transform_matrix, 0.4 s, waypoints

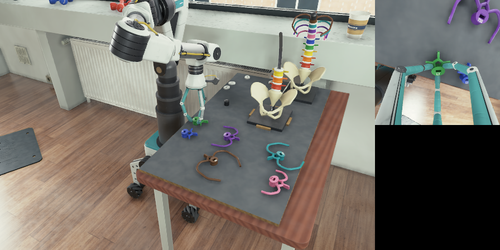R 298 -241 770, 5 -13 -99, -11 -99 12, 29, tips 0 -20 199, 18 12 200, -17 10 199. Base. Camera 816 -1170 1451, -43 71 -55, 87 50 -4
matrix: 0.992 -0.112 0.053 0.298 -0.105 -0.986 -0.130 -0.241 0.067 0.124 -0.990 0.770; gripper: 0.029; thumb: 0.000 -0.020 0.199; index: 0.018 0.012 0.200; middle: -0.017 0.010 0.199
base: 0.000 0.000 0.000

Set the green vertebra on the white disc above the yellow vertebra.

matrix: 0.992 -0.112 0.053 0.298 -0.105 -0.986 -0.131 -0.241 0.067 0.124 -0.990 0.782; gripper: 0.014; thumb: 0.000 -0.012 0.197; index: 0.007 0.005 0.196; middle: -0.007 0.004 0.196
